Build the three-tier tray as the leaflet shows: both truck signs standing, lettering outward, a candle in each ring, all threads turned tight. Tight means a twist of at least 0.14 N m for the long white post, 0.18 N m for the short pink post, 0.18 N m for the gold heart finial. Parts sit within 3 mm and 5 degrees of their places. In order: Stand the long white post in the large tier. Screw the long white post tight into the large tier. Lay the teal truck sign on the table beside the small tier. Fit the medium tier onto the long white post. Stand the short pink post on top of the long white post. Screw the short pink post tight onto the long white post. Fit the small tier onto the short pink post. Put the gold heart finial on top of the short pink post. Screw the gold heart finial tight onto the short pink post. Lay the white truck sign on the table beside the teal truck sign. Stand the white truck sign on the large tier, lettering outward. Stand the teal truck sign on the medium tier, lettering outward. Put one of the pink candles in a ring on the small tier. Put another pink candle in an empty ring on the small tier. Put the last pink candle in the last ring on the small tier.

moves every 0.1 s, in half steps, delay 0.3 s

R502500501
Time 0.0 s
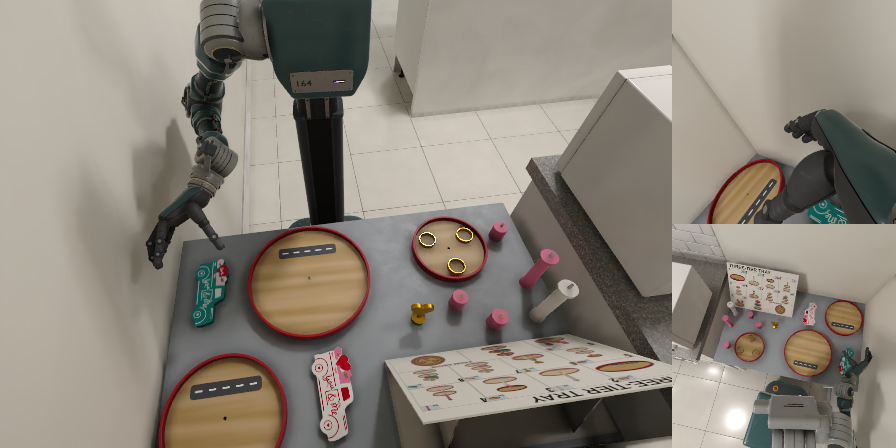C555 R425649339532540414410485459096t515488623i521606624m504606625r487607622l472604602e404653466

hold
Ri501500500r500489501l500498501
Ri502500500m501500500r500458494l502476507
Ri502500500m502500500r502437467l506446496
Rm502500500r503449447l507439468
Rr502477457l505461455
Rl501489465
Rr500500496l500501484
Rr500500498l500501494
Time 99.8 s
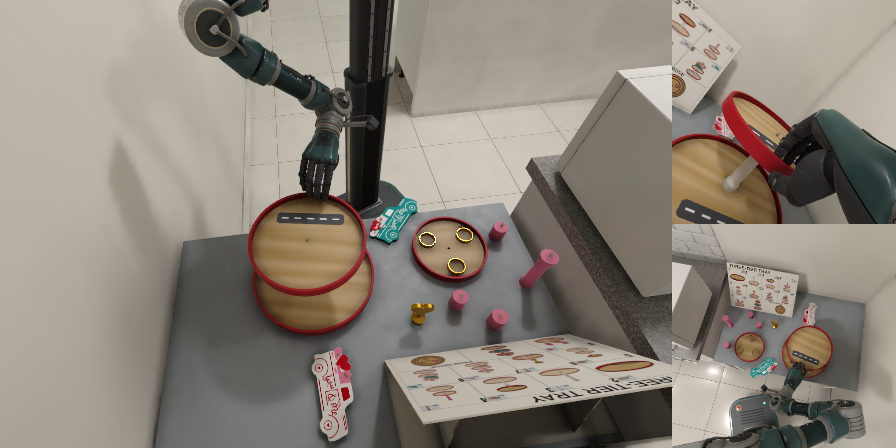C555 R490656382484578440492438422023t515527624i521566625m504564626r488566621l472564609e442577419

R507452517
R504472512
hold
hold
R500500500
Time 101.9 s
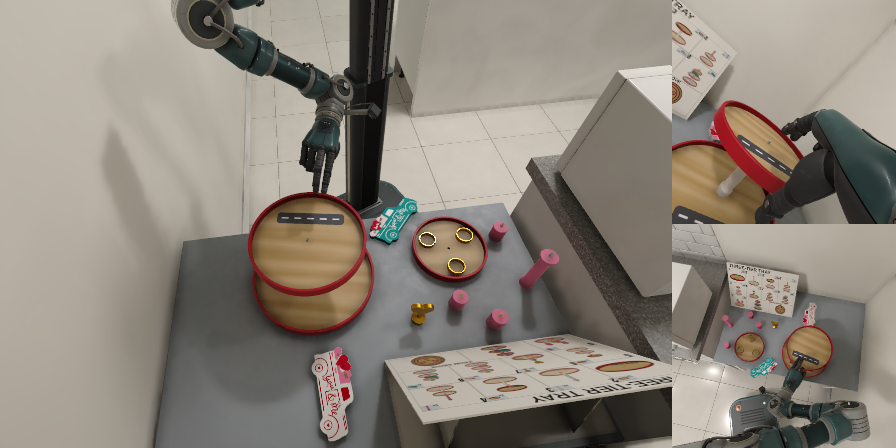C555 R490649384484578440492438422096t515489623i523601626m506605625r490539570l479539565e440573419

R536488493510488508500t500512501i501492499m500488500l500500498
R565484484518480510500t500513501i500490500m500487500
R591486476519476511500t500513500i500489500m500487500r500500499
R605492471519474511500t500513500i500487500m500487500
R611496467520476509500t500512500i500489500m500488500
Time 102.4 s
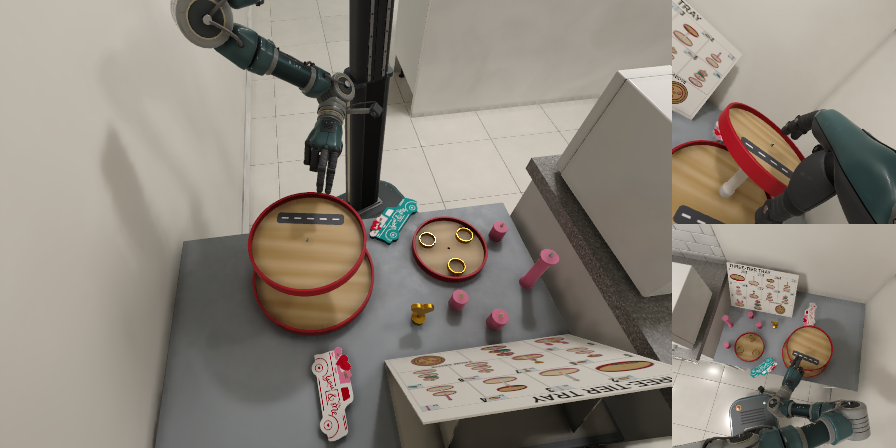C555 R495648383484581443499442418084t515497624i524595625m506597625r490540567l479539560e441572418

R611498467518476508500t500505500i500499500m500498500e539528467
R611498467518476508500t500510500i500498500m500496500r500500498l500500498
R611500467517474506500t500502500i500498500r500499500l501500500
R611500467517476506500t500503500i500496500r500500499
R610502469517476506500t500498500i500498500r500500501l500500501
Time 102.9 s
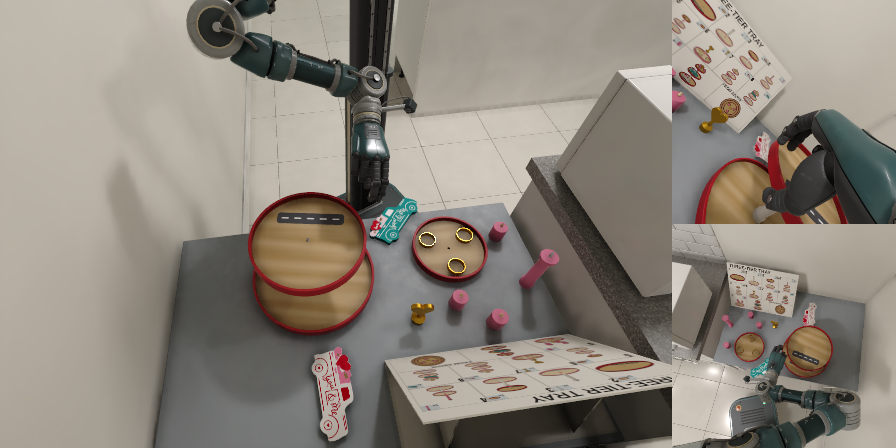C555 R522647375487588455522458412056t515512624i524583626m506583625r490540566l479539560e450580410

R610502469518476504500
R611504467516474503500e567514460
R609504466516474503500
R609506466516476503500
R609506468516476501500
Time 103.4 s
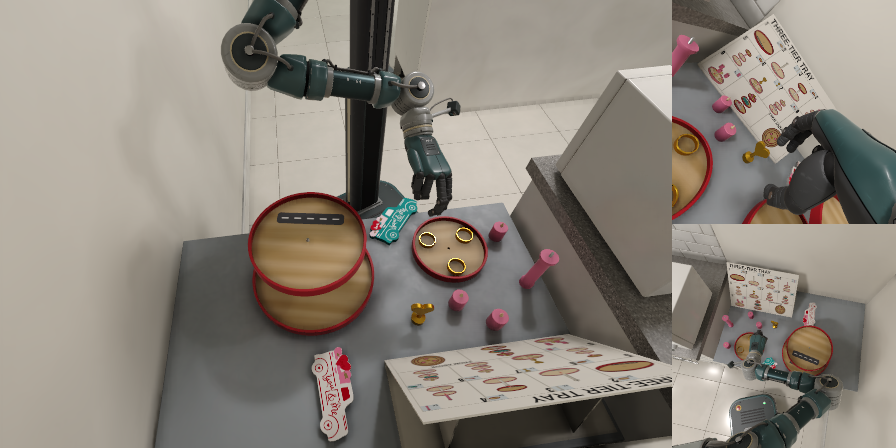C555 R551649366491594468543475413050t515515624i524579625m506579625r490540566l478539559e467587401

R609508468515474501500
R609508466515474499500e585496468
R609512466515474499500e589490469
R607512465515472499500
R602516468515472499500
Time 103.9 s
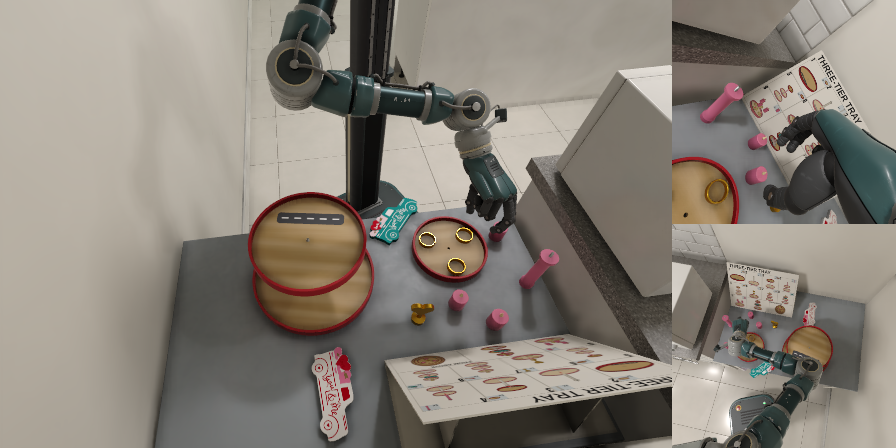C555 R580651357494598480562488423050t515514624i524579625m506579625r490540566l478539560e488589392

R595518471516474497500
R580522477516474497500
R559524482511476498500
R534520488507484498500
R511512498
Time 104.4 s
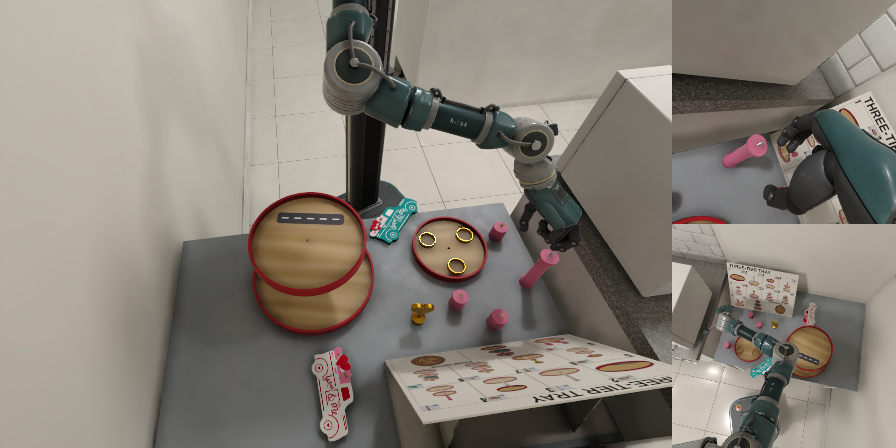C555 R609656348499600496580499440050t515514624i524579625m506579625r490540566l478539560e513586388

R501502503501498498500
hold
hold
hold
hold
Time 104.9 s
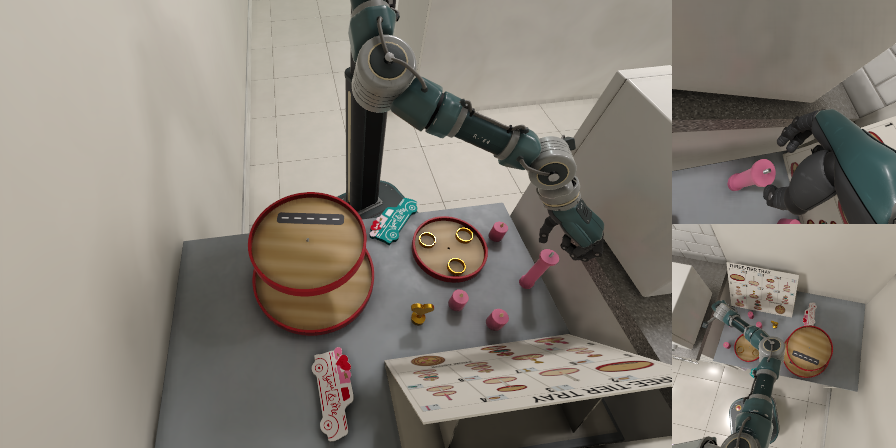C555 R613659346500600499585500447050t515514624i524579625m506579625r490540566l478539560e519586388

hold
R500498506
hold
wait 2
R500516500
R501534498
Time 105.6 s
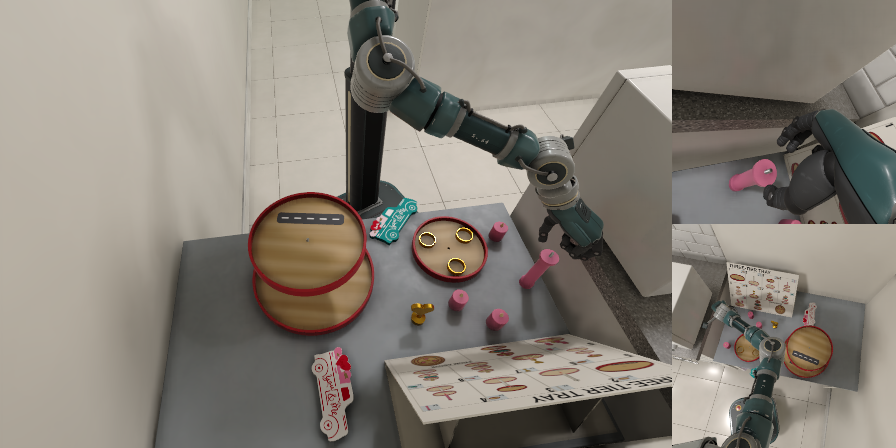C555 R613659347500600499585499447050t515514624i524579625m506579625r490540566l478539560e519586388

R500544500
R499542502
R499534504
R501524504
R501512504
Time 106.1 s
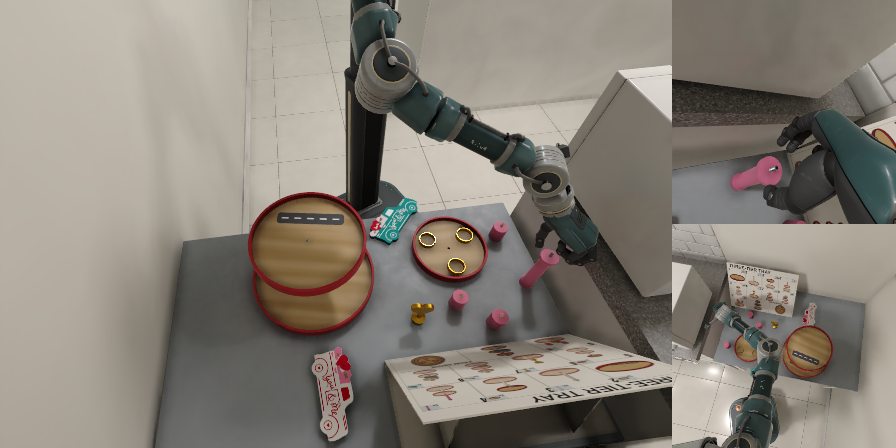C555 R613666346500600500585500447050t515514624i524579625m506579625r490540566l478539560e522589391

hold
hold
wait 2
Rt500505500i500495500m500495500
hold
Ri500495500m500495500
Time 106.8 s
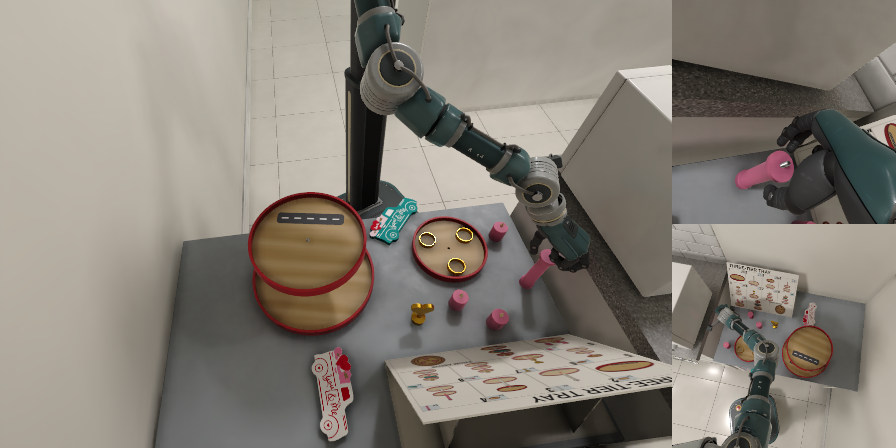C555 R613670346500600499585499447050t515514624i524579625m506579625r490540566l478539560e523590392

Rt500504500i500495500m500495500
Rt500504500i500495500m500496500
Rt500504500i500495500m500496500
Rt500504500i500495500m500495500
Rt500501500i500499500m501500500
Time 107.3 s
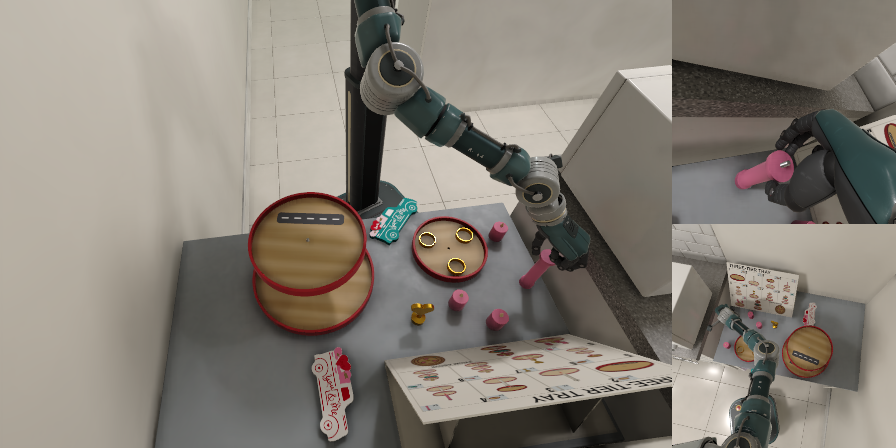C555 R613670346500600499585499447036t515521624i524571626m506571625r490540566l478539560e523590392

Rt500505499i500498499m500499499r500500499
Rt501510498i499497499m500498499r500500497l501500498
Rt501513497i499494498m500495498
Rt501511498i499494499r500500497l501501497
R501492504t501511498i499493499m500494499r500500497
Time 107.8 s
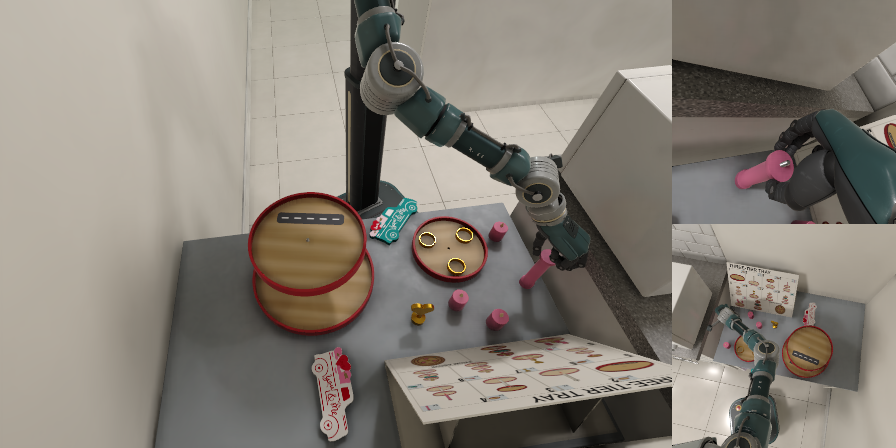C555 R613670346500600499585499447033t515522624i524570625m506570625r490540565l479539559e523590392

R501480504r500500497l501500498
R499468502r500500497l500500498
R499460502e490478486
R499466502r500501497l500500498
hold
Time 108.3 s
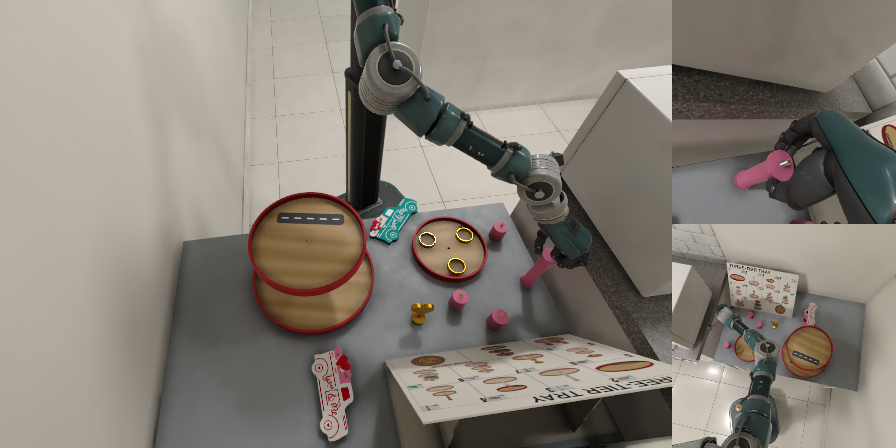C555 R613667346500600499585499447032t515523624i523569626m506570625r490540561l479540555e522589391

R501496504r500501498l500501498
hold
hold
R480484504500494500500r499501499l500501499
R456468504500488500500
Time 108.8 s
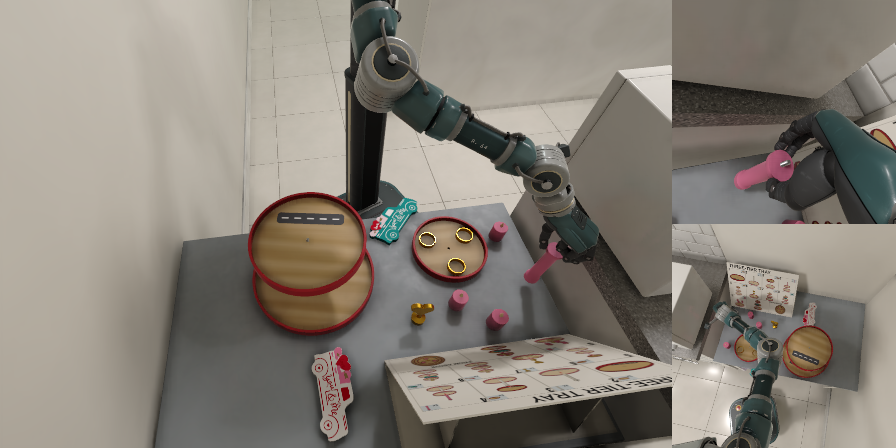C555 R613663346500600499585499447032t515523624i523569626m506570625r490541558l478541552e520587389

R430454501500484500500
R416448505500480500500r500501499l500500499
R407446506500476500500
R404446507500474500500
R403446506502472501500
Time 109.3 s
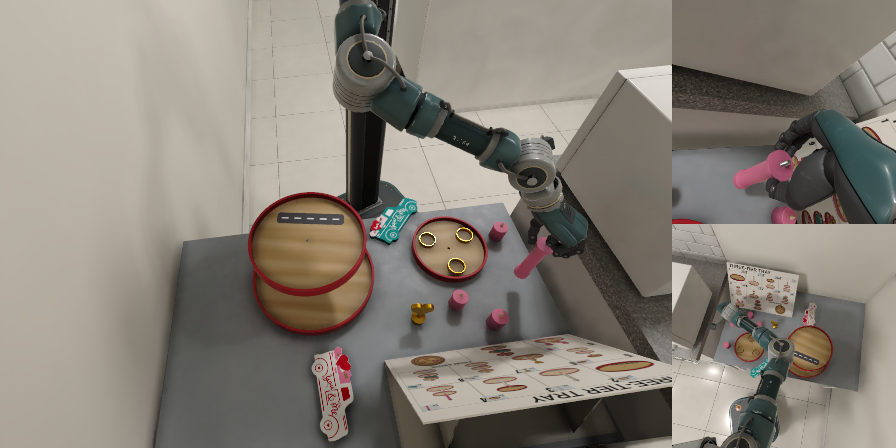C555 R598654346501600499591499458032t515523624i523569626m506570625r490542556l478542551e505582386

R401446506502472501500
R398448507500470500500
R398450507500470500500
R398452507502470501500
R398454507502468501500e428464524
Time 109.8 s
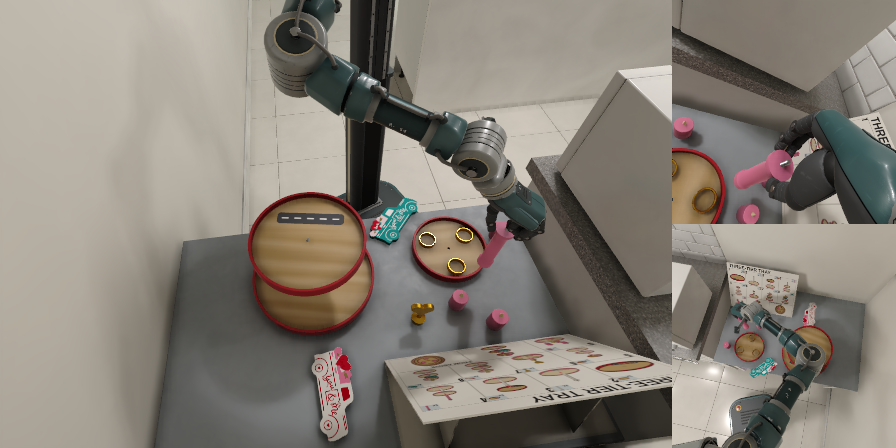C555 R575642347501600499598499479032t515523624i523569626m506570625r490542556l478541551e480573387

R396456508501468498500
R396456506501468498500
R394458508502466501500
R394460508502464501500
R394464508500464500500
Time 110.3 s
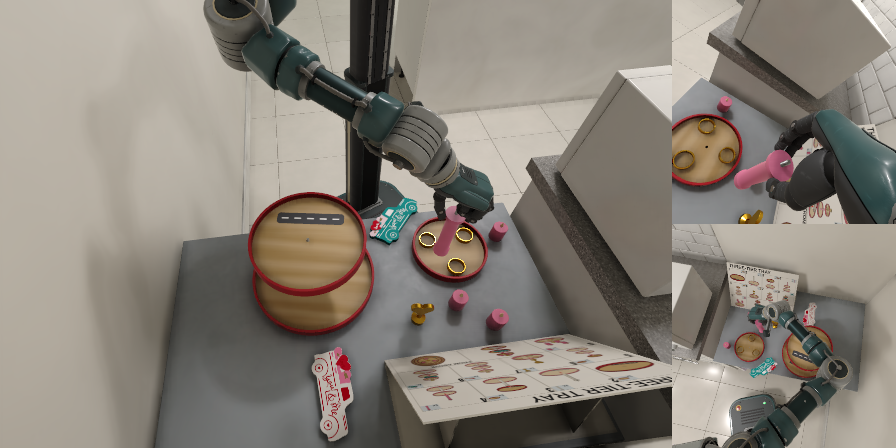C555 R548630349502600500600498507032t515523624i523569626m506570625r490542556l478541551e461564394

R392466507500462500500
R392468507500460500500
R390470506502460501500
R390476506502458501500
R390482506500456500500
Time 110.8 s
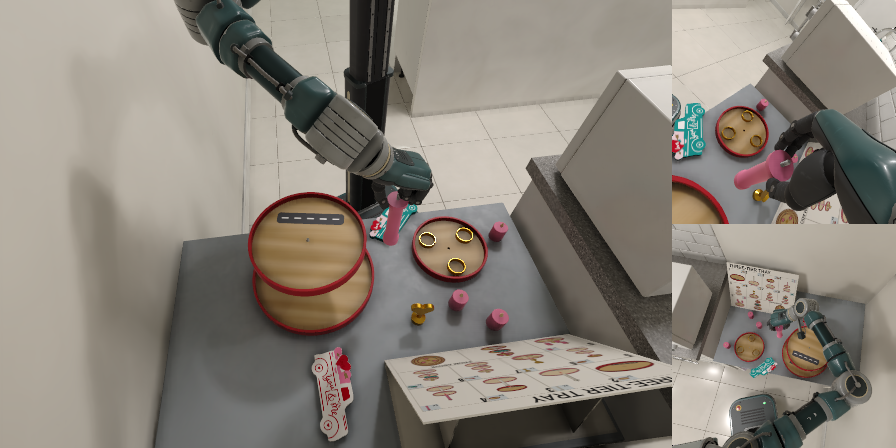C555 R520621350503600500592498539032t515523624i523569626m506570625r490542556l478541551e450558401

R392492507500454500500
R398502507500454500500e501492498
R415514507500460500500
R435522505499468502500
R458526505501476503500
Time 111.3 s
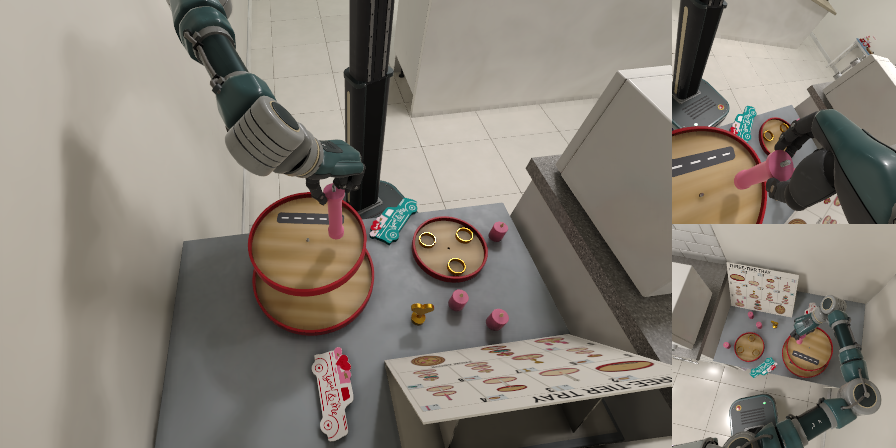C555 R492618351504600501570497571032t515523624i523569626m506570625r490542556l478541551e447555404

R478522503501484503500
R490516503
R497508503500496500500
R499504504
hold
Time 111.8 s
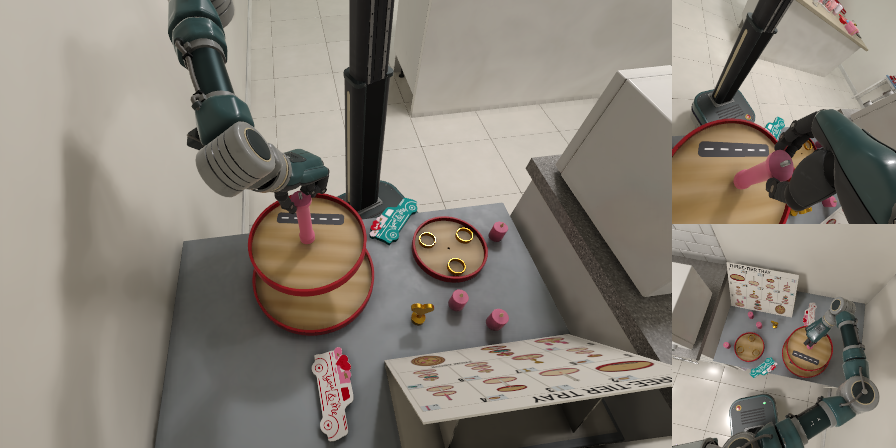C555 R482623351503600502556497583032t515523624i523569626m506570625r490542556l478541551e448556402

hold
hold
R502496507
R503494510
R503494510
hold
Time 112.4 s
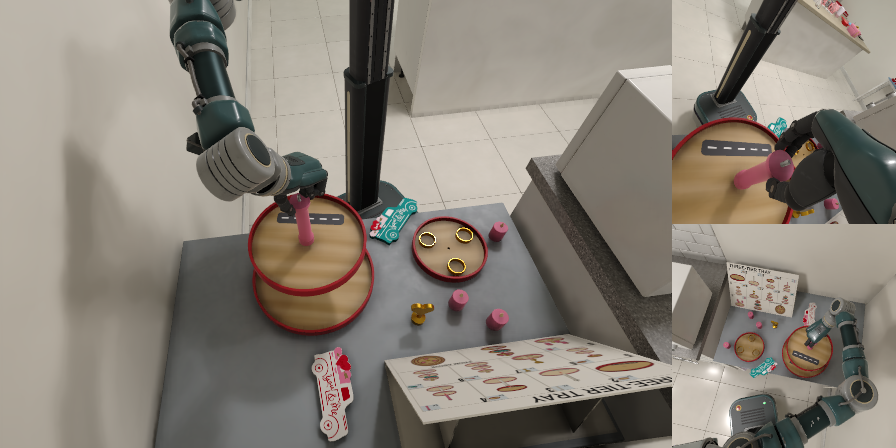C555 R481624351503600502555497584032t515523624i523569626m506570625r490542556l478541551e448556402

hold
hold
R501502503t500511498i500494499m499494498r500501500
R501504504
R501506504
R501506504
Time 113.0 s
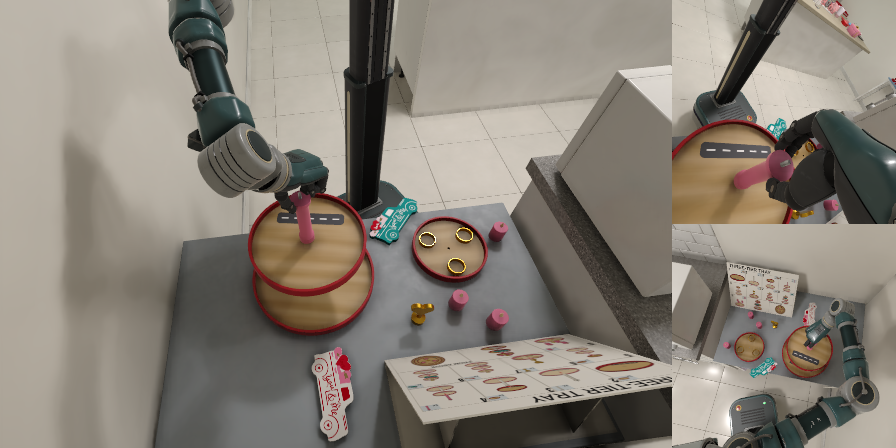C555 R482623352503600502555497584032t515523624i523569626m506570625r490542556l478541551e448556403

hold
hold
hold
R501498504
hold
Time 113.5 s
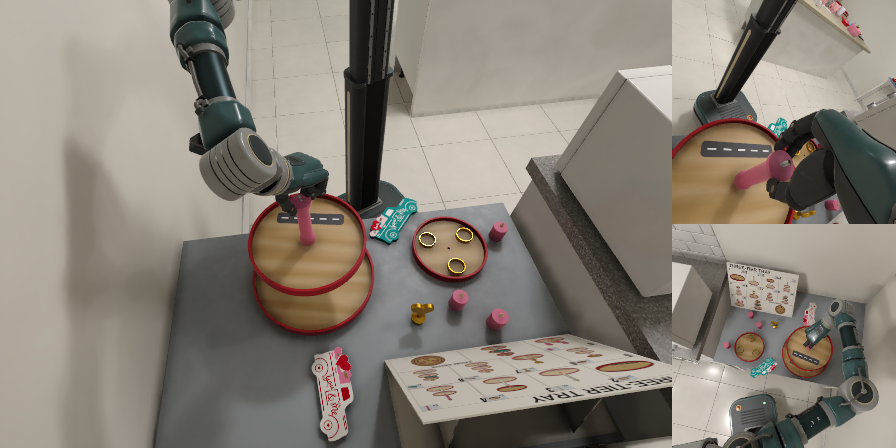C555 R482625352503600502555497584032t514522624i524569626m505569625r490543556l478541551e448556403

hold
R501500504
R501502504499512502500
R501502504499530502500
R500500506498552499500
R500500506498570499500t503511498
R500500506500582500500
R500500506501584498500
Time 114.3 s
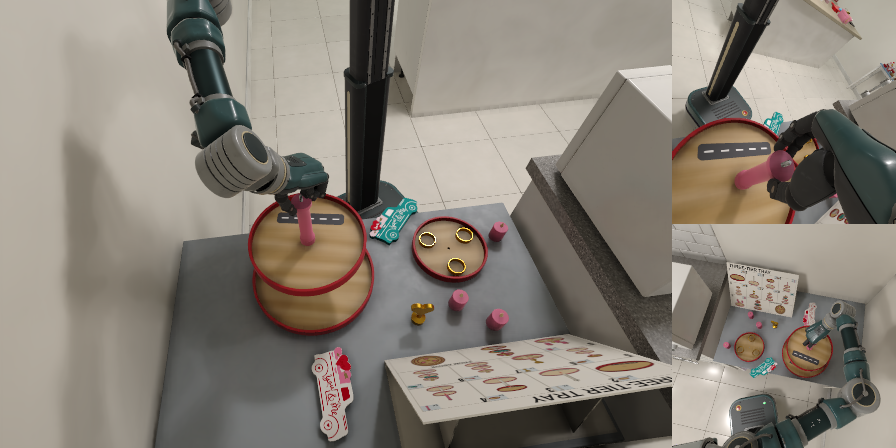C555 R482625352503600501570497571032t514522624i524568626m505569625r490543556l478541551e445555406

R500500506501568498500
R500500506500536500500
hold
hold
hold
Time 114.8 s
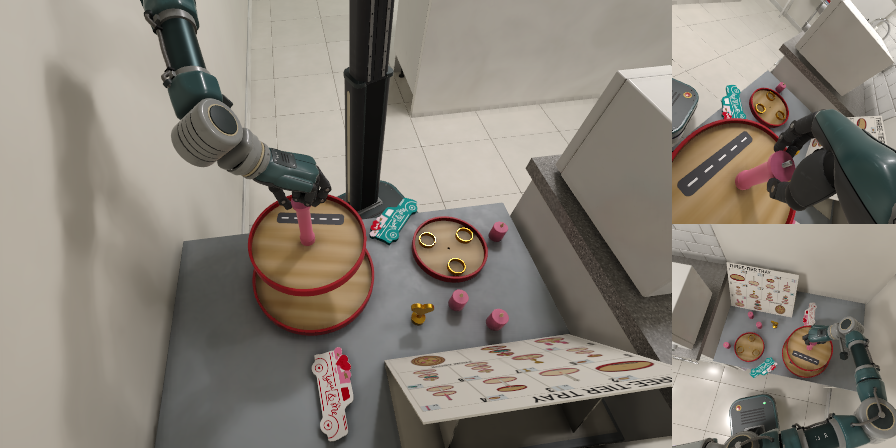C555 R482625353503600499598497521031t514523624i524568626m505570625r490543556l478541551e436546415

R501500504498496499500t501506499i499497499m500497499
R501500504500490500500t499500500i500499500m500499500
R503500503499478502500t500499500i500501500m500501500
R503500503499464504500t500498500i500502500m500502500
R506496502499444504500t500498500i500503500m500502500
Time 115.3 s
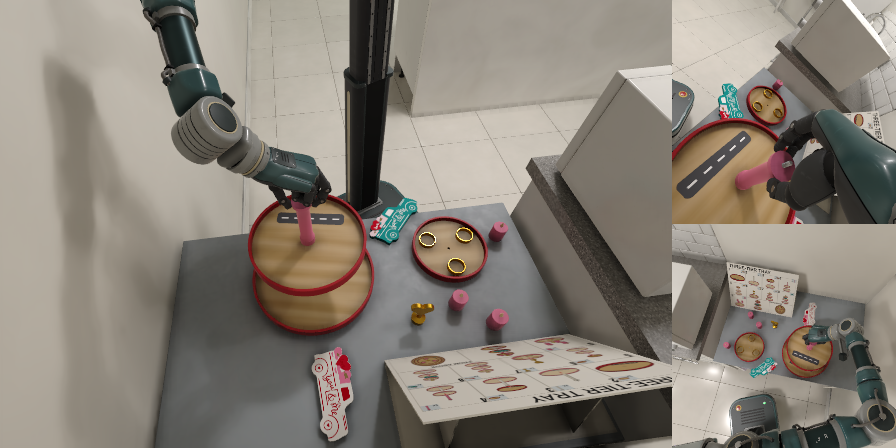C555 R482625353503600499597497524032t514522624i524568626m505570625r490543556l478541551e437546415

R506496500501426504500t500497500i500503500m500503500
R506496502501418503500t500495500i500507500m500504500r500498503l501499503
R504498501499422502500m501503500r500497504e543528456
R501498504500450500500t501498500m501502500r500498506l501498506
R501496504500480500500t501501500i500501500
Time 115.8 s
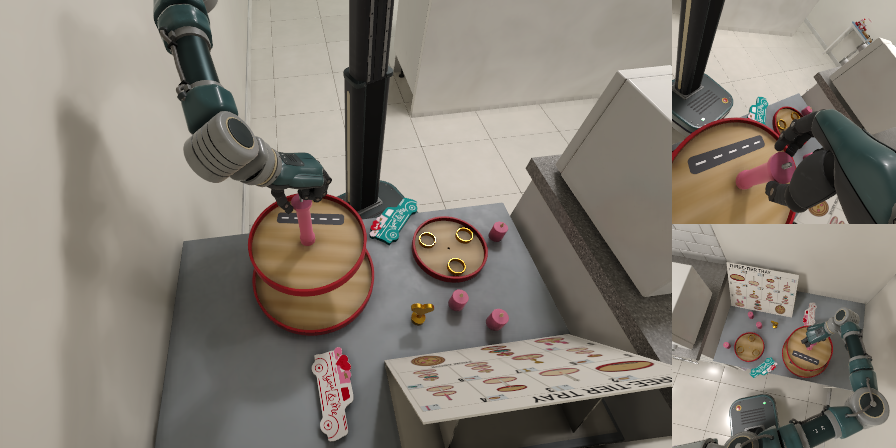C555 R482625353501600500572499569041t514518624i524573626m505574625r490543557l478541551e444555407

Rl500500503
Rr500500502l500500502
Rt500503500i500496500m500497500r500500504l500500503
Rt500505500i500494500m500495500
R501498503t500505500i500494500m500495500r500500502
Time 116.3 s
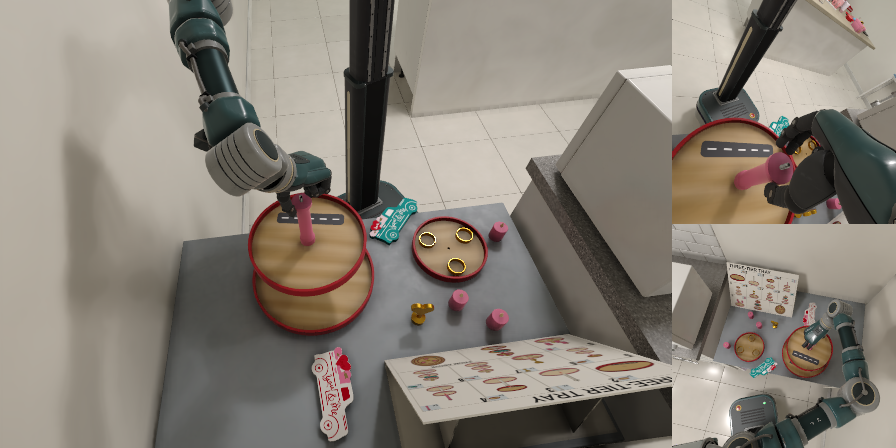C555 R482625353501600500555499584045t515517624i524577626m506576626r490541563l478540557e447556403

Rt500499500i499494500m500495500
Rt500499500i500494500m500495500
Ri500494500m500495500
Ri500493500m500495500
Ri500499500m500497500
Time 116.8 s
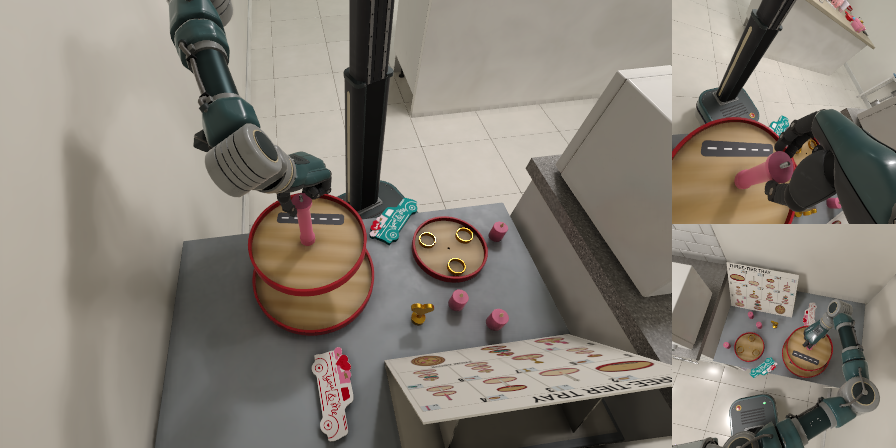C555 R482625353501600500555499583036t515518625i524568626m506569626r490540566l478539560e447556403

Rt500507499i499497499m500498499r500500499l501500499
Rt500511498i499496498m500498498r500500497l501500497
R501498503499504502500m500497498
R501498503499526502500i499494499m500495499r500500497l501500497
R501498503500552500500m500495499r500500497l500500497
R501498503498578499500t501508499
R501498503498596499500i499494498r500500497l500500498
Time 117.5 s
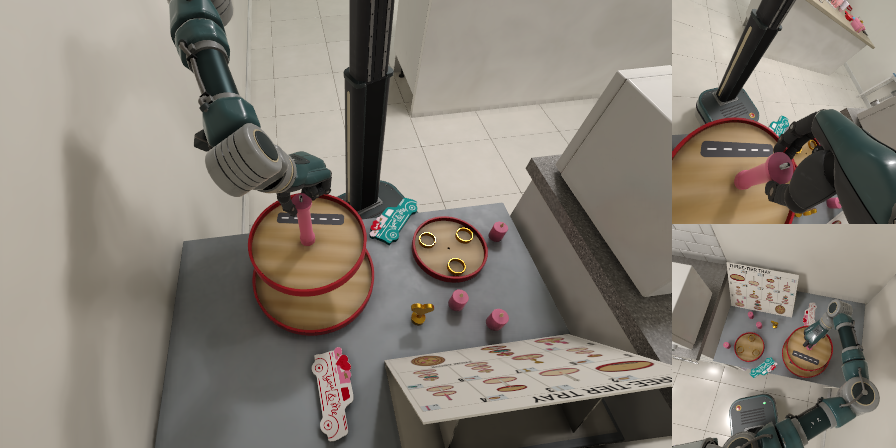C555 R482625353500600500557500582032t515519624i524566626m506567625r490540563l479539557e446555404

R501498503500606500500
R501498503501608498500t502509499r500501498l500501498
R499498502498610499500
R499498504498606499500
R499498504498592499500r500501499l500501499e480456544
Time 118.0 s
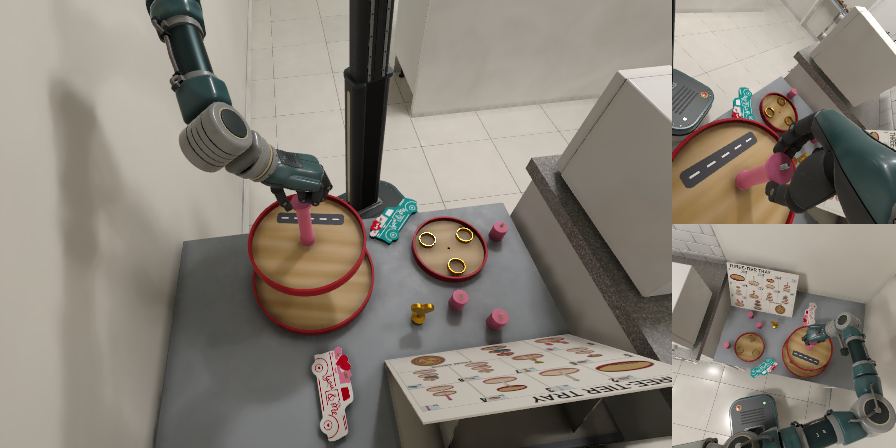C555 R483625352500600500598500518032t514519624i524565626m506567626r490540560l479539554e435544417

R499498504500576500500
R499500504500566500500
R500500506500554500500
R500498506500538500500
R500498506500528500500
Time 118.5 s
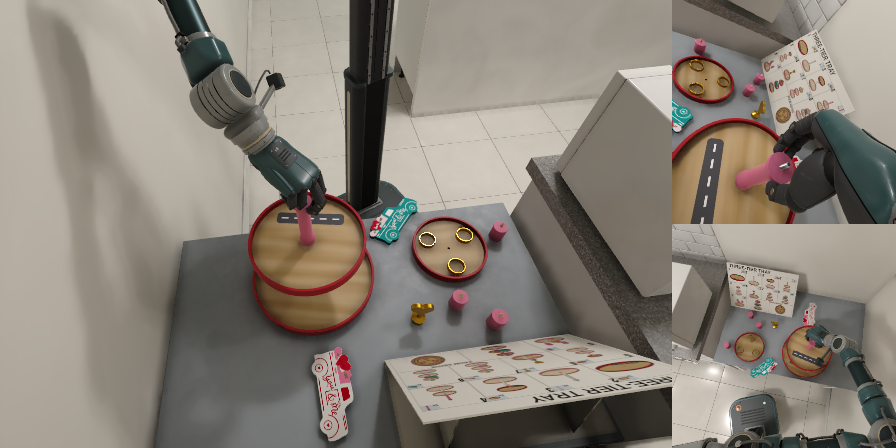C555 R482625352500600500581500441032t514520624i524566626m506567626r490542558l478541552e431532426

R500500506499526502500e517464483
R502500507499524502500
R504500508500522500500
R504500508500524500500
R502500507500524500500
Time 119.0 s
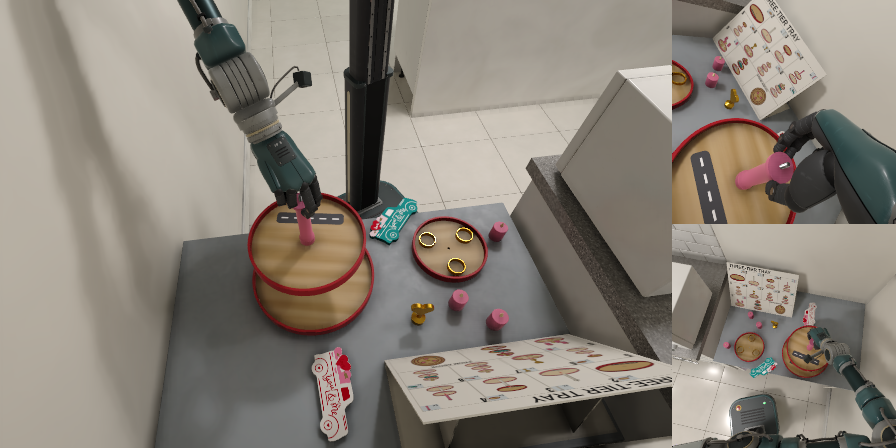C555 R482625352500600499558500419032t515520624i524566626m506567626r490542558l478541552e434523424

R502500507499526502500
R502500507501540503500
R502500505501560503500
R501500504500574500500
R501500504500588500500
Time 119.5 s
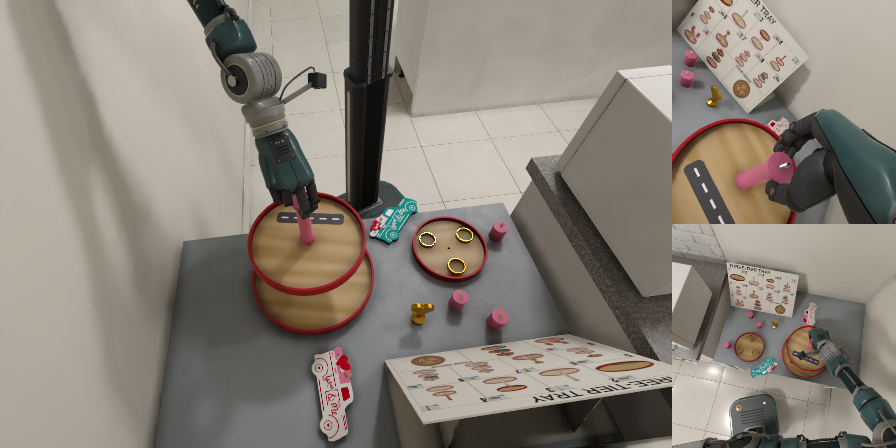C555 R482625352500600500539499408032t515520624i524566626m506567626r490542558l478541552e432528427

R501500504499600502500
R501500503499606502500
R501500504501608503500
R502498505502610501500t503508499m500494498r499501499
R504498508502610501500
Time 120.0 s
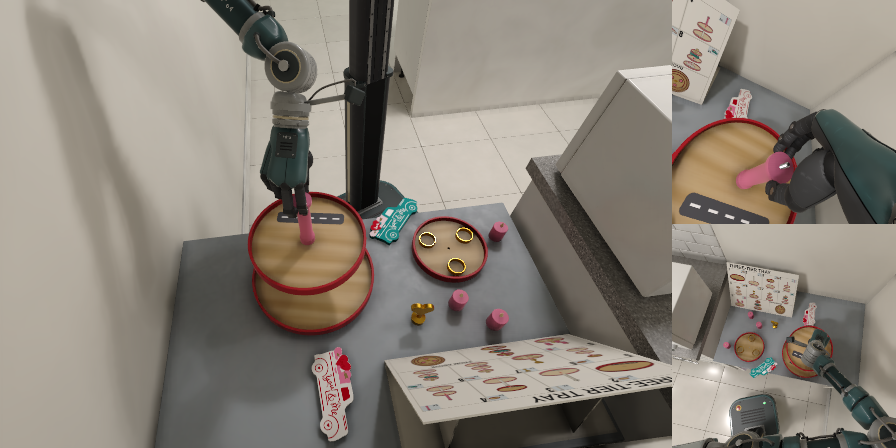C555 R482625352500600499457500410032t515520624i524566626m506567626r490542558l478541552e433540420

R502498507502608501500
R502498507502608501500
R504498506502608501500e552548453
R504498506502604501500
R504498506501570503500
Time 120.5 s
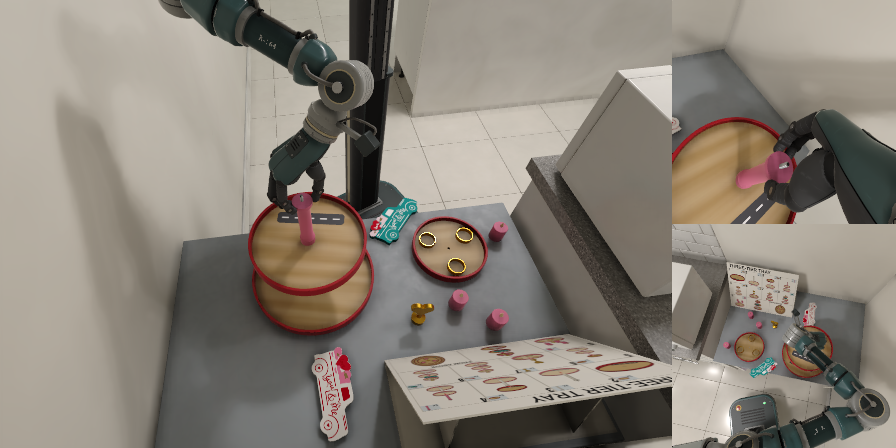C555 R481625352500600500403500475032t517520625i524566626m506567626r490543557l478541552e444557407

R505498504501530503500t500508499
hold
hold
R505498504501496498500t499506499i499495499m500495498
R505498504501492498500t500502500i500498500m500498500
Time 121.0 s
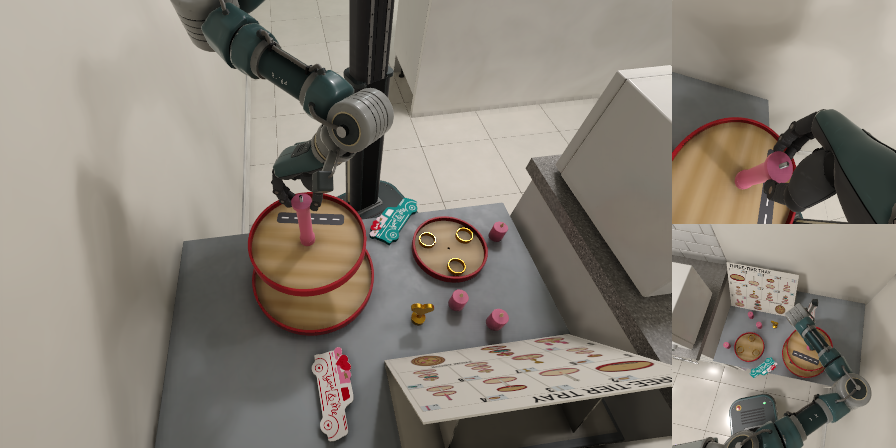C555 R481625352499600500406499534032t517520625i524566626m506567626r490543557l478541552e451563401

Rt500499500i500501500m500501500
Ri500501500m500501500
Rt500498500i500501500m500502500
Rt500497500i500501500m500502500
R501498503t500495500i499505499m500505499r500500501l500500501
